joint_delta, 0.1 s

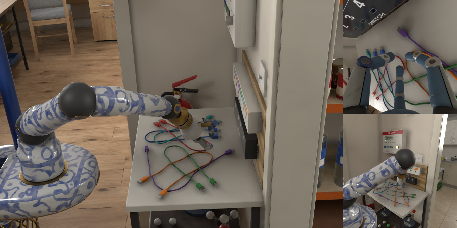R joints 50 55 70 111 109 -22 16, 610 111 931, 48 43 -76, -59 -49 -65, 27, tips 0 -21 146, 19 11 147, -19 11 147. Torso joints 514. Base. Camera 553 -1216 1763, -4 88 -48, 100 1 -6

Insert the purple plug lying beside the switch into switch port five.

R444500452438481499546499t500500500i499500500m499500500 B500500500
